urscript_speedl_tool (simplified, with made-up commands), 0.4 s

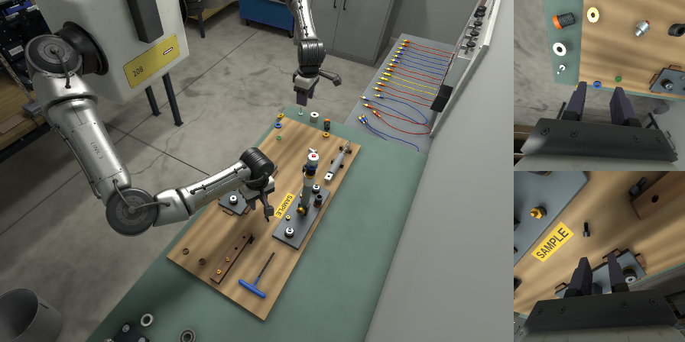R -10 792 534, -1 100 1, -87 0 -50, 27. L 164 681 904, 0 100 0, -52 0 -85, 40. Base. Camera 865, -1 77 64, 100 1 0

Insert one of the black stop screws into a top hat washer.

right: speedl(in_tool([0.043, -0.040, 0.041, 0.01, 0.00, 0.41]), a=5)
right: rq_move(192)
left: speedl(in_tool([0.000, 0.000, 0.000, 0.00, 0.00, 0.00]), a=5)
left: rq_move(146)
set_base([0.000, 0.000, 0.000])
